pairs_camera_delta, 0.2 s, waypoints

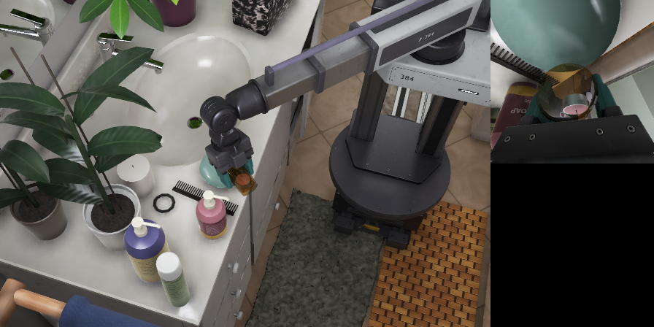R -21 26 1408, 21 72 66, 80 -51 31, 53. Base. Camera 1257, -2 -54 -84

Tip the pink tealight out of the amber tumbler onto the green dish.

position x=-2 y=-9 z=-11 rotation rx=-8.2 ry=+5.2 rz=-3.2 grip=-8 | base forward=+0 left=+0 turn_left=+0.0
